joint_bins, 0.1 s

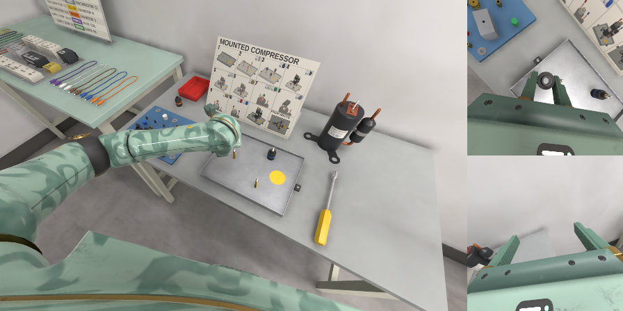R joints -40 52 44 127 24 -46 -109, 420 -571 291, 88 -40 -28, -43 -90 -6, 110. L joints 55 30 -72 110 64 -121 -49, 496 151 120, 49 20 -85, 38 -93 0, 29. Torso joints 339. Base. Head 14 55. Camera 135 17 604, 55 14 -82, 24 -97 0

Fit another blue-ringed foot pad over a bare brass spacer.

128 128 128 128 128 128 128 255 128 123 125 125 124 131 124 0 128 128 128 128 128 128
